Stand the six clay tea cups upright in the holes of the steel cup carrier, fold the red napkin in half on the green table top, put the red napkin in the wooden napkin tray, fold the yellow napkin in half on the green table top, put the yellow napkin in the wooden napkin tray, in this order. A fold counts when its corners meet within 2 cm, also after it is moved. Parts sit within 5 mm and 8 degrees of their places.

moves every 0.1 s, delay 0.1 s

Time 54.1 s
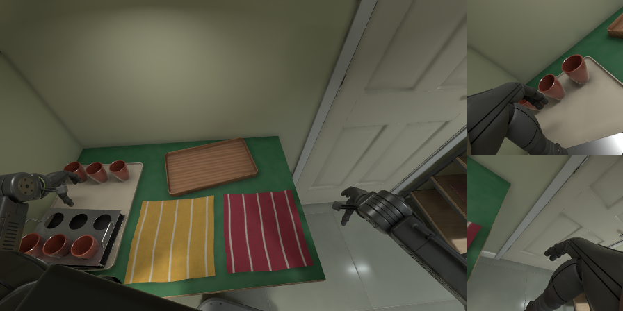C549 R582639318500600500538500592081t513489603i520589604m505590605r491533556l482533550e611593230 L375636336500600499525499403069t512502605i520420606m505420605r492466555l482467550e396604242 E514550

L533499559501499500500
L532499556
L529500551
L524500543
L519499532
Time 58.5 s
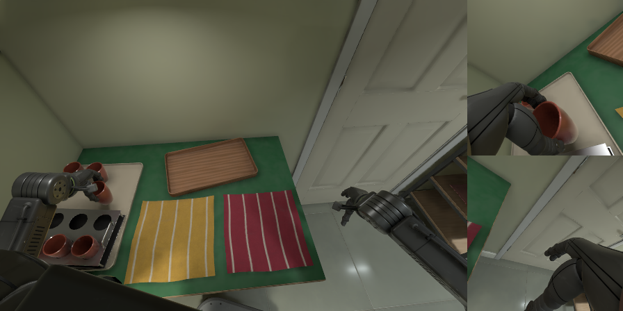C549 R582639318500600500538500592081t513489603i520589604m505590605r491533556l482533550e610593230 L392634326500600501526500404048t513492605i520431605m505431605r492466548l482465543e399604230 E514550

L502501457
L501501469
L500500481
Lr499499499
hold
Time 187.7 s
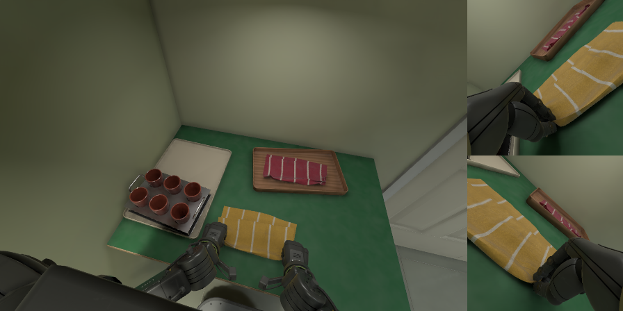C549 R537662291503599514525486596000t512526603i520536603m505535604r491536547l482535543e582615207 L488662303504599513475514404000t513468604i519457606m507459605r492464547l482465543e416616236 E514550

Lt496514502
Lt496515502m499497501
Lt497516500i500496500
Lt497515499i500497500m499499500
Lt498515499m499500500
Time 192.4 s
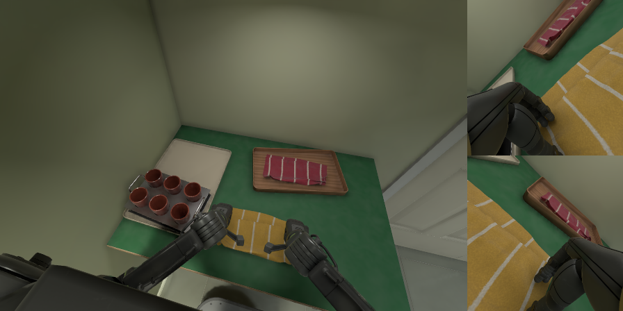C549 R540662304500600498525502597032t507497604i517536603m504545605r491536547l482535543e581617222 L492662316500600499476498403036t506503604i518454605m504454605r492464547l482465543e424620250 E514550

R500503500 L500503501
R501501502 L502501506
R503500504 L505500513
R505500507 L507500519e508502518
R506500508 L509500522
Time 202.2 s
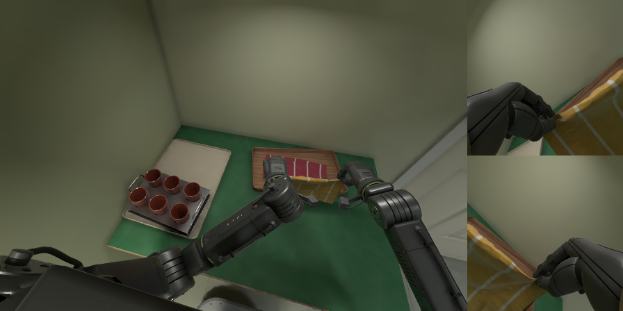C549 R582623340503591541507459591000t512535603i521540605m506544605r492536547l482535543e593609229 L532623344502591542494542410000t515464603i521453606m506452606r491464547l481465543e463617274 E514550

R510497568506499499500 L507498566506499499500e505473552
R505499569506500499500 L503498569506500499500e505472546
R502499569506500499500 L501499570506500499500e507470543
R501500569507500499500 L501500570506500499500e509466542
R501502569506500499500 L501503570505500499500e511461542
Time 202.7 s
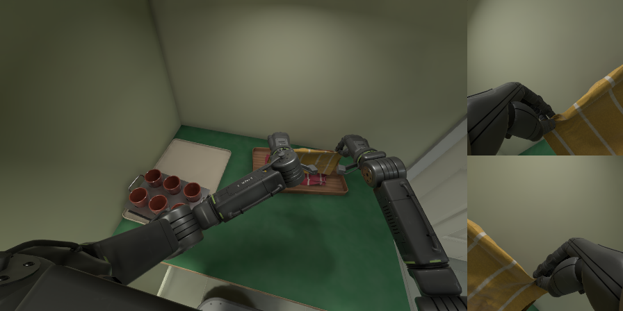C549 R587622368503587549506451587000t512535603i521540605m506544605r492536547l482535543e589605252 L536622370502587550495550413000t515464603i521453606m506452606r491464547l481465543e467606293 E514550

R500508567505500500500 L501507567504500499500e515456540
R498518556 L499516557e519457532
R497527540 L497525542e521463522
R497532512499500499500 L495531515499500499500e510480512
R496533486496500499500 L494532489496500499500e497496505
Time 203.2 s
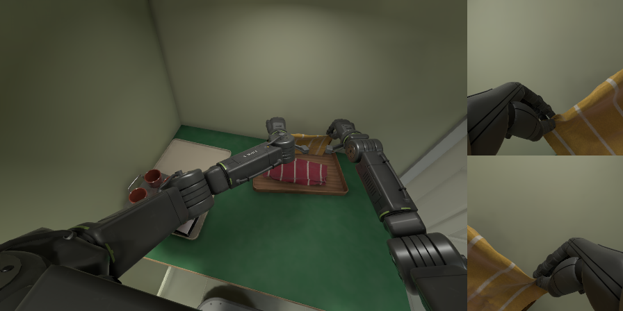C549 R588628388502585552506448585000t512535603i521540605m506544605r492536547l482535543e582595269 L538628390502585553495553415000t515464603i521453606m506452606r491464547l481465543e472593303 E514550

R496532467493500499500 L494531469492500500500e486508499
R495529458490500500500 L495529459489500500500
R495528455487500500500 L495529456487500500500
R495528455486500501500 L496530456485500501500
R496529456484500501500 L496529457484500501500
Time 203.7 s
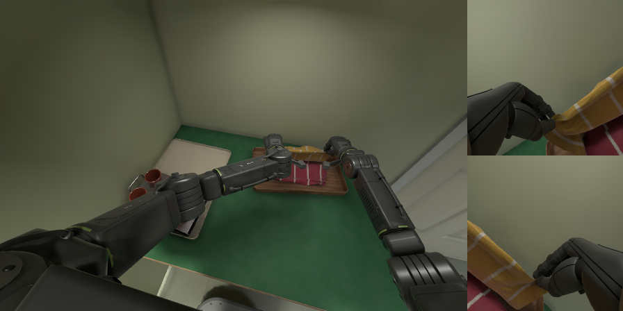C549 R587642374502592540506460591000t512535603i521540605m506544605r492536547l482535543e583603260 L536642377502591541495541409000t515464603i521453606m506452606r491464547l481465543e467597302 E514550

R496529457483500501500 L496529457483500501500
R496528459484499501500 L497528459484500501500
R496526462485499501500 L497527462485500501500
R497522469488500501500 L497523469488500501500
R497517476491500500500 L498517476491500500500
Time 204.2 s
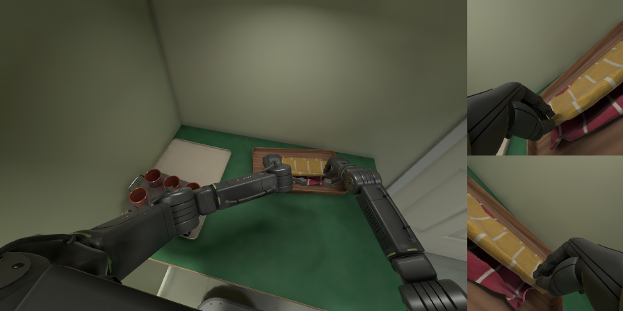C549 R586654358501598521506479598000t512536603i521540605m506545605r492536547l482535543e586606251 L535653361501598521495521402000t515464603i521453606m506452606r491464547l481465543e464603297 E514550

R498511485494500500500 L498511485494500500500
hold
hold
hold
hold
hold
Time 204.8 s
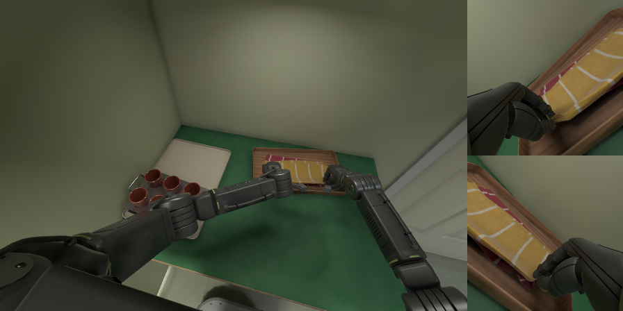C549 R585657354501599515506485599000t512536603i521540605m506545605r492536547l482535543e587607250 L535656357501599516495516401000t515464603i521453606m506452606r491464547l481465543e464604296 E514550

hold
hold
hold
R498499499 L498499499
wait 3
R499496502 L499502502
R499494505 L499505505
R500493508 L500504510
R500494510 L500502513
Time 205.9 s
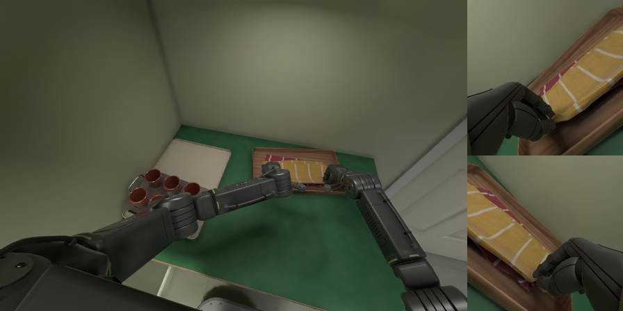C549 R585656355501599515506485599000t512536603i521540605m506545605r492536547l482535543e587607251 L534657358501599516495516401000t515464603i521453606m506452606r491464547l481465543e465603296 E514550

R500495511 L500499514
R499496509 L499498514e507490508
R499497506 L499497510
L499498505
hold
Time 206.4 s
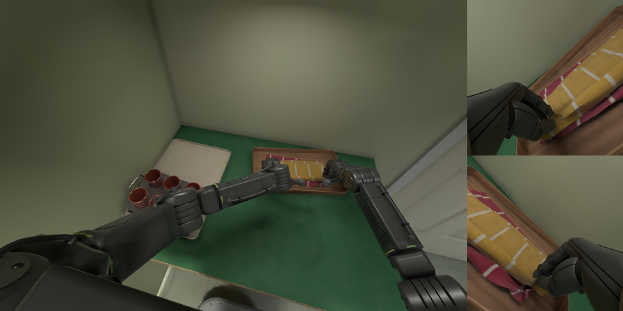C549 R585654359501599515506485599000t512536603i521540605m506545605r492536547l482535543e586605254 L535658363501599516495516401000t515464603i521453606m506452606r491464547l481465543e467601298 E514550

hold
hold
R499501495 L499500494
R498503491 L498500488
R498505488 L498501483
R498505487 L498501482
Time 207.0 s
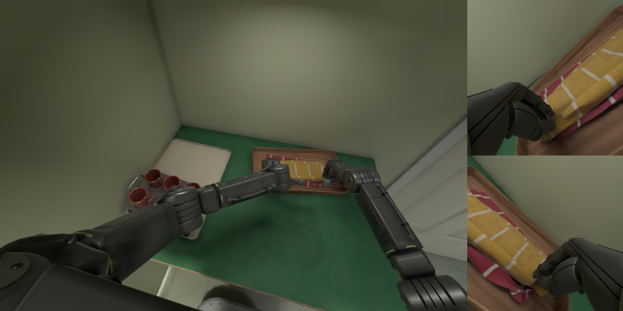C549 R585655357501599515506485599000t512536603i521540605m506545605r492536547l482535543e586606253 L535658361501599516495516401000t515464603i521453606m506452606r491464547l481465543e466602297 E514550

R499504490 L498501486
hold
hold
hold
hold
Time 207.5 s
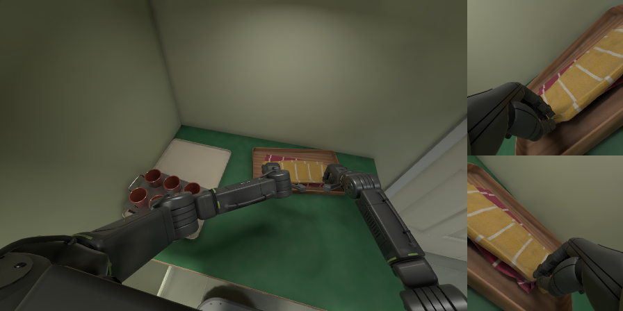C549 R585657355501599515506485599000t512536603i521540605m506545605r492536547l482535543e586607251 L534658358501599516495516401000t515464603i521453606m506452606r491464547l481465543e464603296 E514550

hold
Rt503513495i497494497m499494497 Lt500489495i498509496m499508496r500500501
Rt502501499i500504500m499502499r500499502l501499502 Lt499500499i499501498m499500498l500500501
Rt501488501i500514501m499512500r500499506l501498506 Lt498512501i499491499m499491499r500502504l501501504
Rt501483502i501518501m499514501r500499505l500499504 Lt498517502i499488500m499488500r500502507l501502507
Rt500483502i499516500m500513501 Lt499516502i500488501
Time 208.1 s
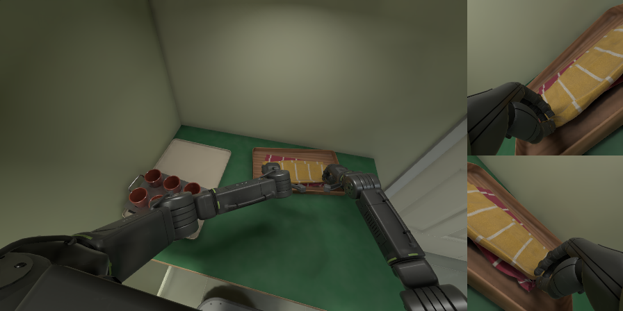C549 R585657355501599515506485599013t513528604i521551606m505554605r492534552l482533547e586607251 L534658357501599516495516401014t513473604i520446605m505445605r492466551l482466546e464603296 E514550

Rt500491500i499509499m500506500r500500502l500500501 Li500494500
Rt500497500i499503500 Lt500503500r500500502
Rr500500502l500500501
Rl500500501
Rr500500501l500500501
Rr500500501
hold
R499497500 L499497500
R499494500l501500501 L499493501
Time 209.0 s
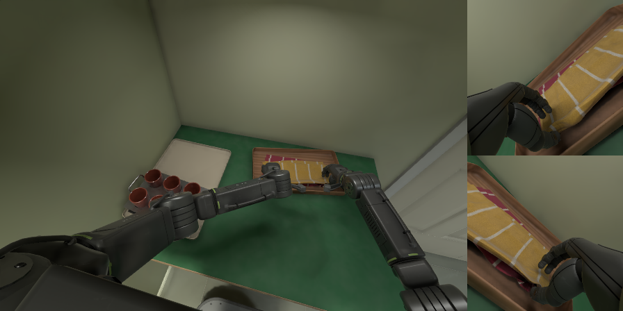C549 R585657355501599515506485599029t513519605i520560606m505560605r492534555l482533549e586607251 L534658357501599516495516401028t513481605i520440605m505440606r492466555l482467550e464603296 E514550

R499488502 L499488503
R499482503 L499482504
R499479504 L499480504
R500481504 L499481504
R499485503 L499486503
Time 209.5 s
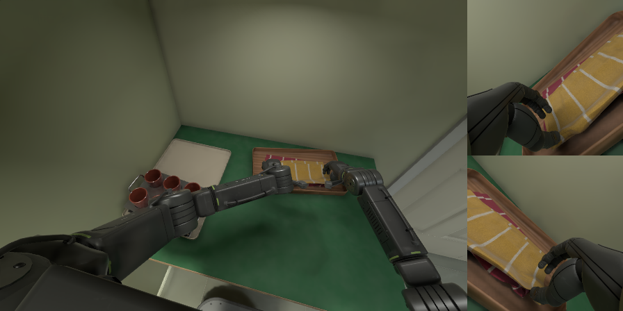C549 R585651356501599515506485599029t513519605i520560606m505560605r492534555l482533550e588606252 L535653359501599516495516401028t513481605i520440605m505440606r492466555l482467550e463602298 E514550

hold
L499496500
hold
hold
hold
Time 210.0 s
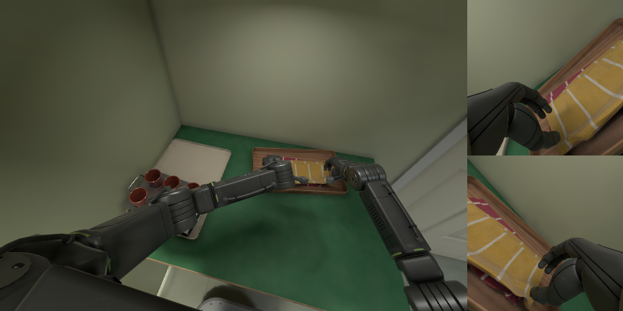C549 R585649357501599515506485599029t513519605i520560606m505560605r492534555l483533550e588605252 L535650360501599516495516401028t513481605i520440605m505440606r492466555l482467550e463602298 E514550

R499496500500498499500 L499497501500501500500t500494500i500505500m500506500
R499493502500496498500 L499493503499502500500
R499488505501492496500 L499487507499503500500i500505500m500506500
R499483508501488495500 L500482511498504500500t500499500i500501500m500501500
R499477511502484493500 L500477515498505500500t500490497i499505499m500505498r500500499l500500499
R499473513502481492500 L501474518497506500500t500499500i500502500m500502500r500500501l501500500
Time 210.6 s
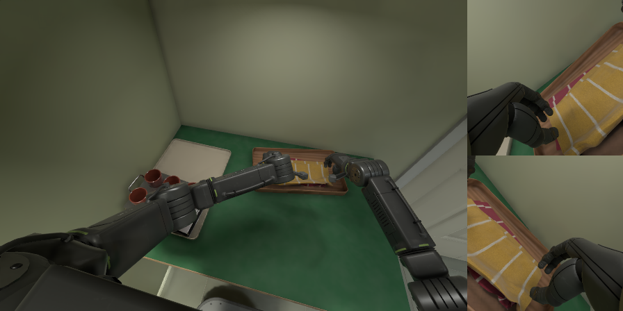C549 R585644359504599517494484598029t513519605i520560606m505560605r492534555l483533550e590602254 L535646363501599514491514401015t513474604i520446605m505447605r492466555l482467550e463599301 E514550

R499471514502479491500 L500471519497506501500t500493498i500504499m500505498r500500499
R499469514502479490500 L500470520497506501500t502485495i499508498m500508497r500500498l500500498
R499469515502479490500 L500469520497507501500t500502501i500500501m500499501r500500501l500500501e503478517
R498469515503479490500 L500469520496507500500m500496502r500500501l500500501
R498469515503478490500 L500469521496507500500i501496501
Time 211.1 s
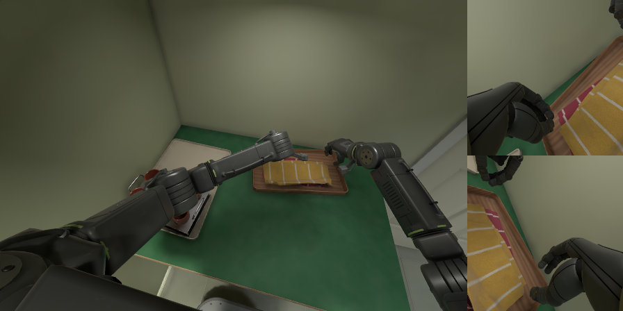C549 R585633365512597522464484592029t513519605i520560606m505560605r492534555l483533550e594594261 L535634371501600509482509402006t513469603i519450605m505450605r492466555l482467550e463592307 E514550

R498469514502478490500 L500469521497507500500
R499469514502478491500 L500469520497507500500
R499469514502478491500 L500468520497507500500
R499469514502478490500 L500468520497507500500
R498469514503479490500 L500470520497506501500
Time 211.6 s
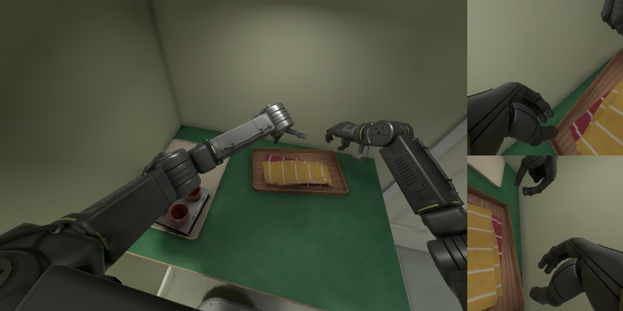C549 R585622371516595528439488578029t513519605i520560606m505560605r492534555l483533550e595587267 L536624378501600505473505404012t513473605i520448605m505448605r492466555l482467550e465585311 E514550

R498472513502481491500 L500472518497506501500
R499475511502483492500 L500475516497505501500
R499480508501486494500 L500480512498504500500
R499485506501490496500 L500485508499503500500
R499491503501494497500 L499491504
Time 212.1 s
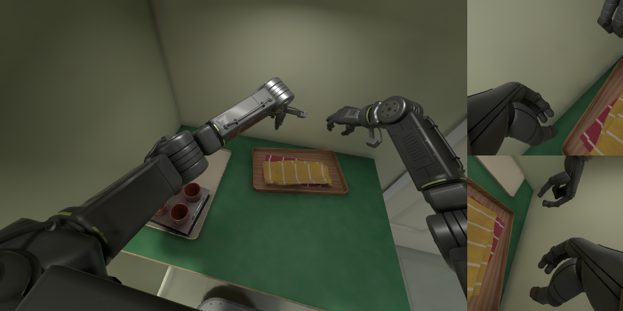C549 R586612376519592534421494560029t513519605i520560606m505560605r492534555l483533550e593579274 L536614385500600500466500406012t513473605i520448605m505448605r492466555l482467550e469576314 E514550

hold
hold
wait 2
R498500498 L498500499
R498504498e499503502 L498505499e502503501
R499511498e499510502 L498511499e502509501
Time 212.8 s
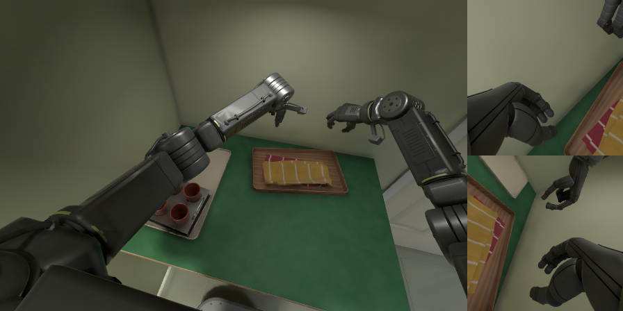C549 R585611377520591536418495557029t513519605i520560606m505560605r492534555l483533550e592577276 L536613386500600500465500406012t513473605i520448605m505448605r492466555l482467550e470574315 E514550

R499519499e499517503 L499519498e502517501
R499526499e498524503 L499526499e503523500
R499532499e497528502 L499532499e503528499
R499531499e497529502 L499532499e503529499
R499531498e497530502 L499531498e503529499
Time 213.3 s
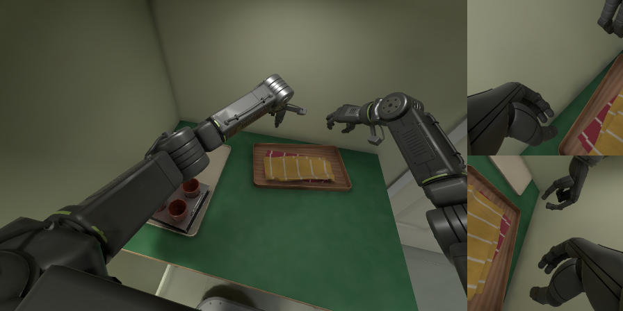C549 R586612377520591536418495557029t513519605i520560606m505560605r492534555l483533550e593577276 L536614386500600500465500406012t513473605i520448605m505448605r492466555l482467550e470574315 E514550

R498529498e497529502 L498529498e503528499
R498527498e497527503 L498527498e503526500
R498524499e497525503 L498525498e503525500
R499525499e497525503 L499525499e503525500
R499526499e498526503 L499526499e503526500
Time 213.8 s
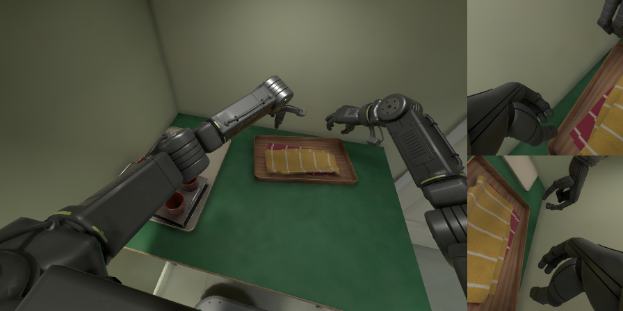C549 R585613377519591536418495557029t513519605i520560606m505560605r492534555l483533550e592577276 L536614386500600500465500406012t513473605i520448605m505448605r492466555l482467550e470573315 E514550

R499528499e498527503 L499528499e503527500
R499527499e498527502 L499528499e502527500
R499527499e498528502 L499527498e502527500
R499527498e498528502 L498527498e502528500
R499527498e498528502 L498527498e503527500
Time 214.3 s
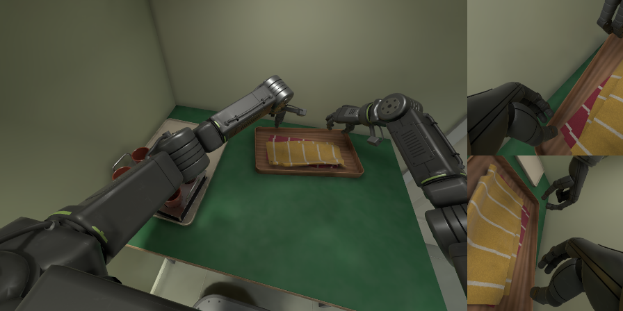C549 R585612377520591536418495557029t513519605i520560606m505560605r492534555l483533550e592577276 L536614386500600500465500406012t513473605i520448605m505448605r492466555l482467550e470574315 E514550

R499526498e498526502 L498526499e503526500
R499522499e498524503 L499523499e503524500
R499516499e499520503 L499516499e502520501
hold
hold
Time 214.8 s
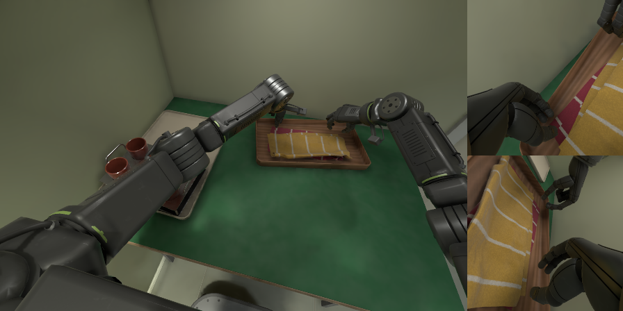C549 R586611377520591536418495557029t513519605i520560606m505560605r492534555l483533550e593577276 L536613386500600500465500406012t513473605i520448605m505448605r492466555l482467550e470574315 E514550

hold
hold
hold
R498503500500502500500 L499503500499499500500
R498506501500504500500 L500505501499498500500
R498511503500507501500 L501509503499497500500
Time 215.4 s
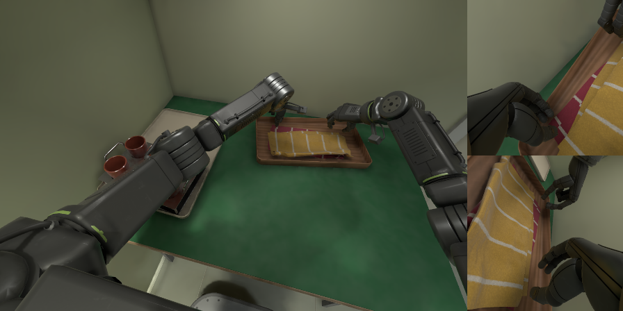C549 R585612377520591535419495559029t513519605i520560606m505560605r492534555l483533550e593577276 L536613387500600500466500406012t513473605i520448605m505448605r492466555l482467550e471573315 E514550

R498514504501509501500 L501512504499496500500
R498516503 L500514504e513492499
R498515501501505500500 L499514502499497500500
R498511499 L498510500
hold
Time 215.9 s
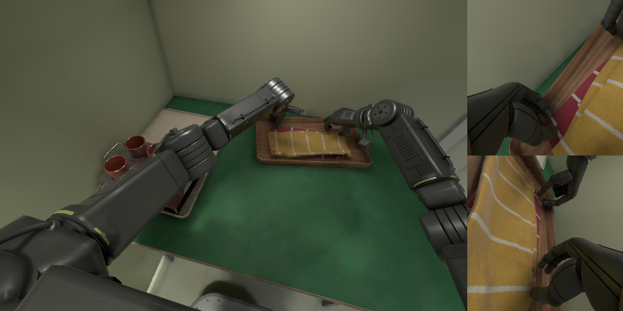C549 R585617379522591534424494565029t513519605i520560606m505560605r492534555l483533550e591579276 L537618388500600498470498405012t513473605i520448605m505448605r492466555l482467550e474572314 E514550

R499502499 L498502499
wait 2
Lm501498500
Lm501497500
L498501499
L499501499m500496501
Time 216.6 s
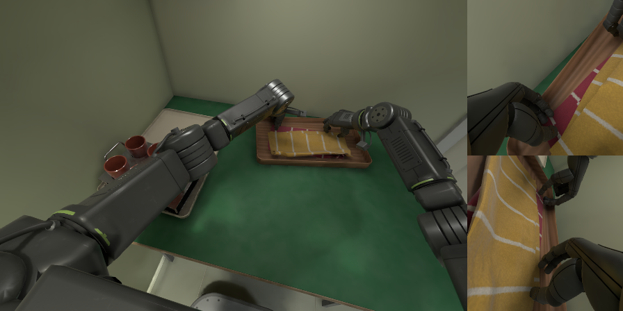C549 R585618379522591534425494566029t513519605i520560606m505560605r492534555l483533550e591580276 L537618388500600498470498405011t513473605i520448605m506449604r492466555l482467550e475572315 E514550

L499502499
hold
Lm500496502
Lm500495502
hold
L498502499
Lm500495501
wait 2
L499501499499502501500
L501500498499503501500
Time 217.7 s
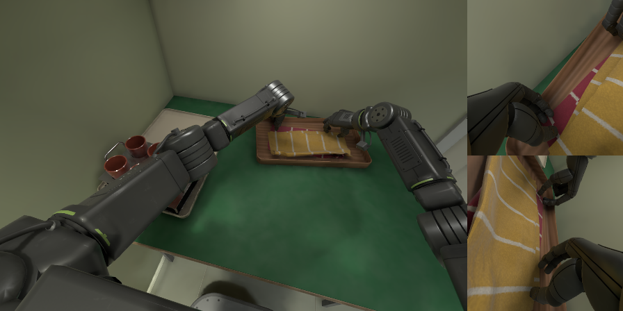C549 R585618379522591534425494566029t513519605i520560606m505560605r492534555l483533550e591580277 L537619388500600499470499405012t513473605i520448605m505448605r492466555l482467550e475572315 E514550

L502500498500504500500m501495502
L503499497500505500500e501494502
L503499496500505500500e500494502
L502500496e501494501
Lm499502499
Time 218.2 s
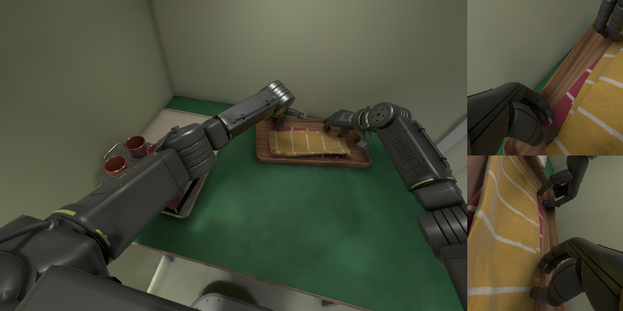C549 R585618379522591534425494566029t513519605i520560606m505560605r492534555l483533550e591580276 L538619387499600499464498407014t513473605i520448605m506444607r492466555l482467550e474570315 E514550

Lm499503499
hold
Lm500502499
Lm500502499
hold
hold
Lt500501500
Lm500500501
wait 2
L498500498m500499500
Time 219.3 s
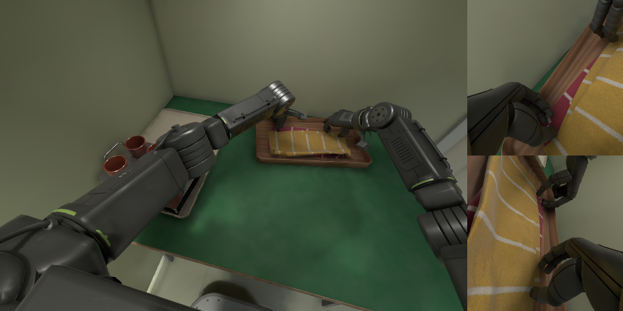C549 R585618379522591534425494566029t513519605i520560606m505560605r492534555l483533550e591580276 L539619387499600499464498407013t513474604i520448605m505448605r492466555l482467550e474570315 E514550

R499500499 L498501498
R499501499 L498502498
hold
R499500500
R499500500
R500501500 Li500499500
L499503499
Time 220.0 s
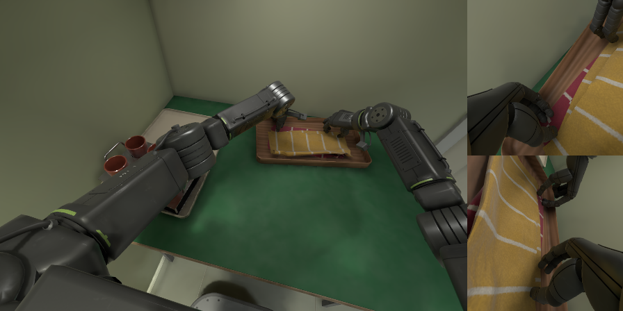C549 R585619379522591534425494566028t512519605i520560606m505560605r492534555l483533550e590580277 L539619387499600499464499407012t513473604i520448605m505448605r492466555l482467550e474570315 E514550

hold
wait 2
Lm501499500
Ri500499499
Rt501499499 Li500499501
hold
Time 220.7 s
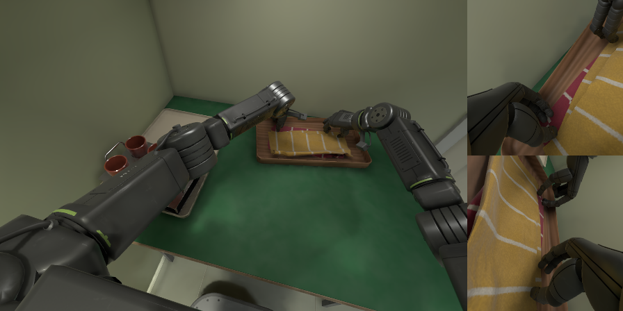C549 R586619379522591534425494566028t512519604i520559605m505560605r492534555l483533550e590580277 L539619388499600499464498407013t513473604i520448605m506448605r492466555l482467550e475570315 E514550

Lt501489499
Rt501500500i500501500
Rt501507500i499497500m500497500r500500499l500500499 L498503498
Rt501514497i499494499m500494498r500500497l500500498
Rt502519495i499491498m500491497
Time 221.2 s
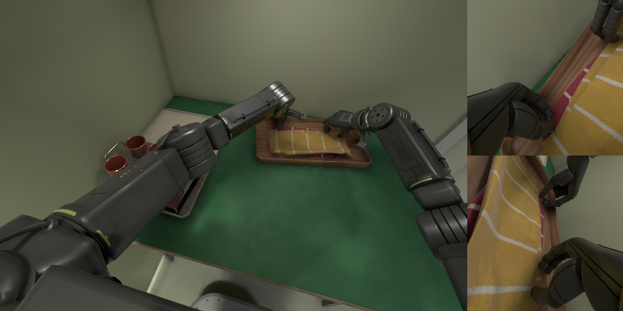C549 R586619379522591534425494566024t512522604i520558605m505559605r492534555l482533550e590580277 L539619388499600499464499407003t513464604i520449605m506447605r492466555l482467550e475570315 E514550

Rt501512497m500494498l500500498
Rt500502500i500498500m500498500r500500498l500500498
Rt499484504i501508502m500507503r500500502l500500502
Rm500508503r500499503l500500501
hold
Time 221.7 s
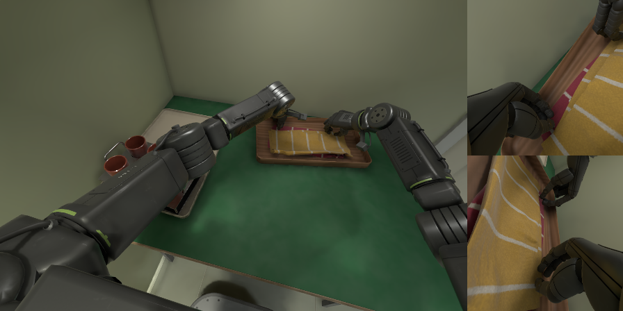C549 R586619379522591534425494566019t513525603i520556605m505557605r492534554l482533549e590580277 L539619387499600499464499407002t514462603i520449605m506447605r492466555l482467550e474571315 E514550

Rt500493501i501505501l500500501
Rt500495501m500501500r500500501
hold
Rt500496501i500502500
Rt501497501i500502500
hold
Ri499500500
R499501500i500499500
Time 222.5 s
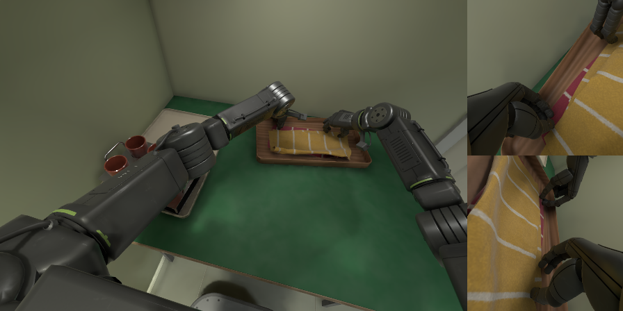C549 R585619379522591534425494566029t512519605i520561605m505560605r492533556l482533550e590580277 L539619387499600499464499407002t514462603i520448605m506447605r492466555l482467550e475571315 E514550

R499502500
R500502500i500499500
hold
Rt502499500
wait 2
Rt502499500 L499497499500500500500
L498493499
L495486498e490493506
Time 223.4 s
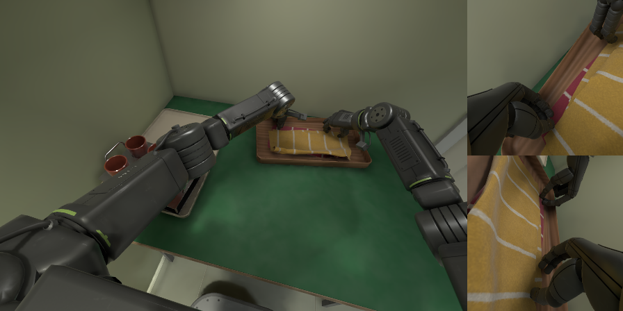C549 R586619380522591534425494566029t512518604i520560605m505560605r492533556l482533550e590580277 L539619387499600499464499407002t514462603i520448606m506447605r492466555l482467550e475571315 E514550

Rt503499500 L492481497e485491509
Rt503500500 L491482496e485493508
hold
L496495498499501500500
hold
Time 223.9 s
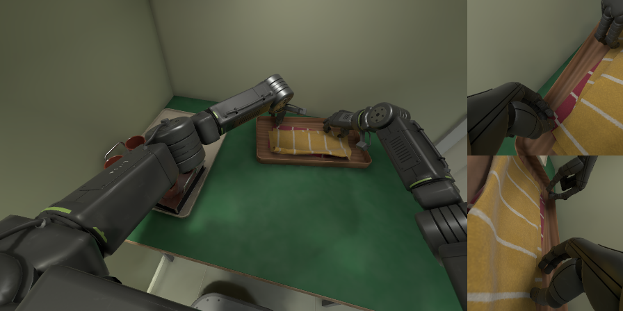C549 R586619379522591534425494566029t512518604i520560605m505560605r492533556l482533550e590580277 L537614386499600499464499407003t514462603i520447606m506447605r492466555l482467550e469569318 E514550

Ri501499500 L499499499
L499499499500500500500
hold
Rt503501501
R499499499
hold
Ri499500500
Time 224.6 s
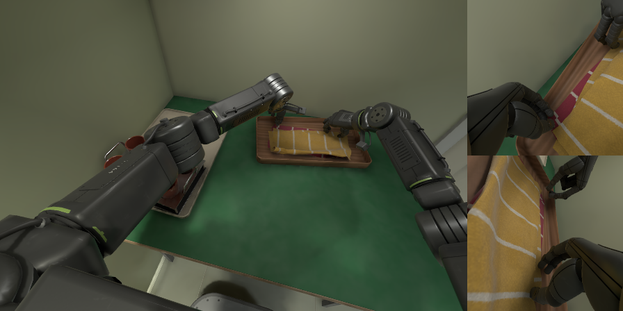C549 R586619379522591534425494566028t513519605i521559605m505560605r492533556l482533550e590580277 L536614386499600499463498407003t514462603i520447606m506447605r492466555l482467550e469569318 E514550

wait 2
L498497498
Rt502501499 L498496498
L497493498
Rt501501499 L497493498
L497494498
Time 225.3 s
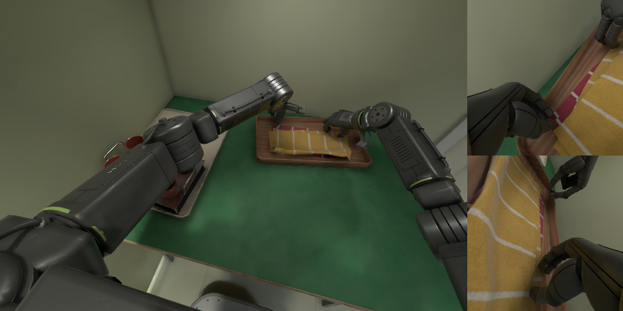C549 R586619379522591534425494566028t513519604i520559605m505560605r492533556l482533550e590580277 L536612386499600499463498407003t514462603i520447606m506447605r492466555l482467550e468568318 E514550

hold
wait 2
R499500499
R499501499
R499503499t501500501
L499499499
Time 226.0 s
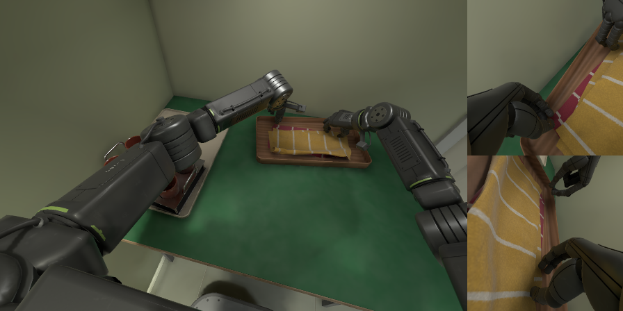C549 R586619379522591534425494566028t513519604i520559605m505560605r492533556l482533550e590580277 L536611386499600499463498407003t514462603i520447606m506447605r492466555l482467550e467568318 E514550

Rt501501501
R500502499
hold
Rt502500500
hold
hold
Rt502515499
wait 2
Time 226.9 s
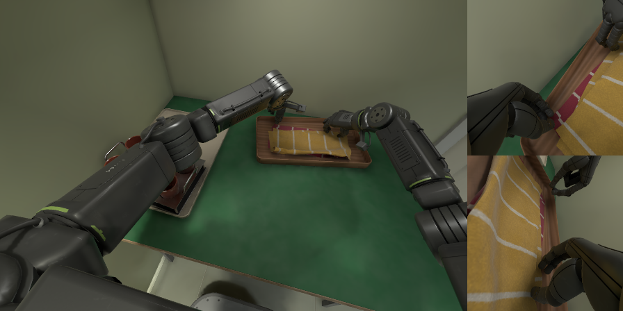C549 R586619380523591534425494566026t512521605i520559605m505560605r492533556l482533550e590580277 L536611386499600499463498407003t514462603i520447606m506447605r492466555l482467550e467568318 E514550

hold
hold
hold
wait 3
L503502494
L507505488
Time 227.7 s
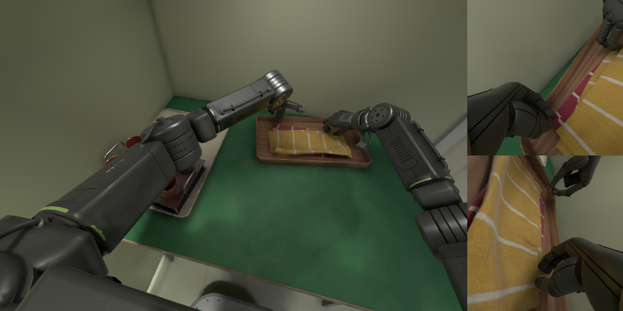C549 R586619379522591535425493566013t513534604i519559605m505560605r492533556l482533550e590580277 L536611386499600499463498407003t514462603i520447606m506447605r492466555l482467550e467568318 E514550

L512510480
L515513476
L512516480
L507516487
L503512493
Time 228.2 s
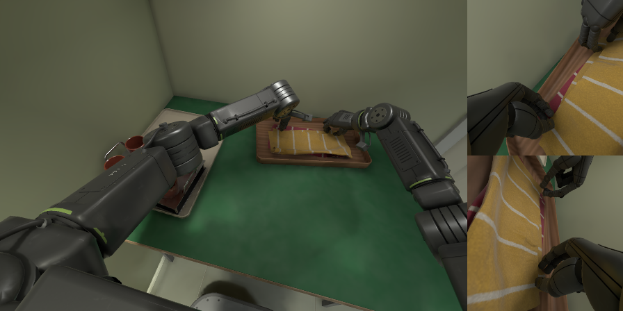C549 R586619379522591535425493566013t513534604i519559605m505560605r492533556l482533550e590580277 L540616379499600499463499407003t514462603i520447606m506447605r492466555l482467550e468572317 E514550

hold
hold
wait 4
L499500500
L499500501
hold
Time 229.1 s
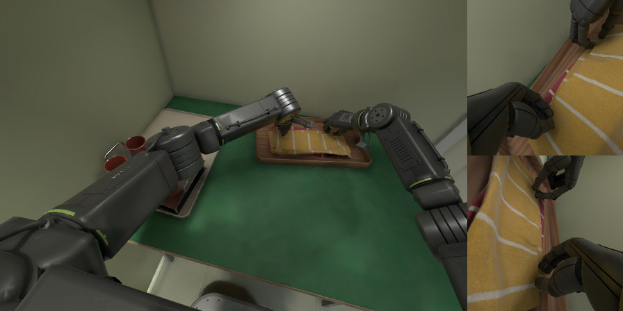C549 R586619380522591535425493566013t513534604i519559605m505560605r492533556l482533550e590580277 L541618378499600499463498407003t514462603i520447606m506447605r492466555l482467550e468573316 E514550

hold
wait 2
L499500499
L499501499
L499502499
L499502499
